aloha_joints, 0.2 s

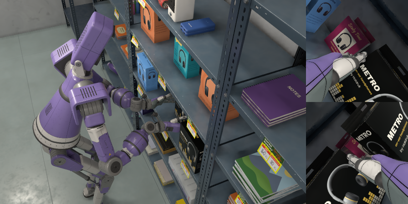R joints 24 32 -21 115 -27 -38 147, 557 -190 123, 80 58 -17, 57 -82 -12, 33, tips 68 88 87, 32 131 109, 6 140 114, -21 132 110. L joints 51 12 -63 100 -42 -59 163, 551 -89 126, 68 -72 -14, -70 -69 15, 33, tips 69 -88 86, 32 -131 109, 5 -140 115, -21 -132 109. Torso joints 434. Base. Camera -59 -1254 1467, 27 65 -71, 92 -38 0
[0.885, 0.215, -1.095, 1.744, -0.724, -1.038, 2.840, 0.34, 0.069, -0.088, 0.086, 0.032, -0.131, 0.109, 0.005, -0.140, 0.115, -0.021, -0.132, 0.109, 0.416, 0.560, -0.364, 2.001, -0.476, -0.664, 2.570, 0.34, 0.068, 0.088, 0.087, 0.032, 0.131, 0.109, 0.006, 0.140, 0.114, -0.021, 0.132, 0.110, 0.434, 0.000, 0.000, 0.000]

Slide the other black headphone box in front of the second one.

[0.820, 0.224, -1.072, 1.800, -0.771, -1.035, 2.811, 0.34, 0.069, -0.088, 0.086, 0.032, -0.131, 0.109, 0.006, -0.139, 0.115, -0.021, -0.132, 0.109, 0.293, 0.555, -0.341, 2.108, -0.571, -0.688, 2.607, 0.34, 0.069, 0.087, 0.087, 0.032, 0.131, 0.108, 0.006, 0.140, 0.114, -0.021, 0.132, 0.110, 0.434, 0.000, 0.000, 0.000]
